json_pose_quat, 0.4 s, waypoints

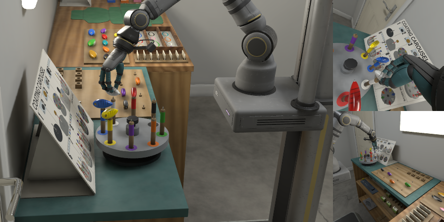R 550 133 185, 0 -1 -100, 79 61 0, 11, tips 13 27 105, 20 49 105, 6 51 105. Base. Camera 619 1561 785, -15 -89 -43, -99 14 5
{"arm": {"position": [0.550, 0.133, 0.185], "rotation": [0.002, 0.439, 0.898, -0.003], "gripper": 0.011, "thumb": [0.013, 0.027, 0.105], "index": [0.020, 0.049, 0.105], "middle": [0.006, 0.051, 0.105]}, "base": [0.000, 0.000, 0.000]}

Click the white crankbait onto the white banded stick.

{"arm": {"position": [0.550, 0.131, 0.185], "gripper": 0.000, "thumb": [0.014, 0.032, 0.103], "index": [0.019, 0.046, 0.104], "middle": [0.005, 0.049, 0.104]}}
